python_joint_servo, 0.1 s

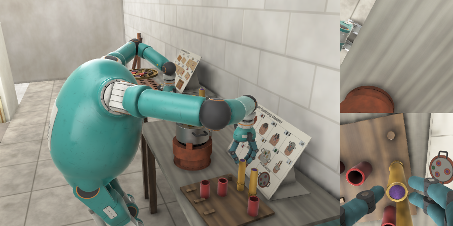R joints 86 74 -74 100 90 -78 47, 495 -297 157, 0 -1 -100, 100 -3 0, 30, tips 0 -24 145, 12 23 147, -12 23 147. L joints 97 83 -85 133 -91 75 101, 363 245 191, 0 2 -100, 87 50 1, 126, tips 0 95 132, 12 -93 134, -12 -93 134. Torso joints 444. Base. Camera -86 -1190 769, 28 89 -37, 95 -31 -2
right.servo_j([1.494, 1.290, -1.299, 1.745, 1.566, -1.365, 0.825])
right.gripper.move(0.030)
right.move_thumb(0.000, -0.024, 0.145)
right.move_index(0.012, 0.023, 0.147)
right.move_middle(-0.012, 0.023, 0.147)
left.servo_j([1.685, 1.456, -1.476, 2.318, -1.584, 1.317, 1.762])
left.gripper.move(0.126)
left.move_thumb(0.000, 0.095, 0.132)
left.move_index(0.012, -0.093, 0.134)
left.move_middle(-0.012, -0.093, 0.134)
torso.move(0.444)
base.move(0.000, 0.000, 0.000)

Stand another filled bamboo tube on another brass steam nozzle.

right.servo_j([1.489, 1.285, -1.315, 1.743, 1.557, -1.344, 0.827])
right.move_index(0.012, 0.022, 0.147)
left.servo_j([1.687, 1.458, -1.474, 2.320, -1.582, 1.318, 1.762])
left.move_thumb(0.000, 0.095, 0.131)
left.move_index(0.012, -0.094, 0.134)
left.move_middle(-0.012, -0.094, 0.134)
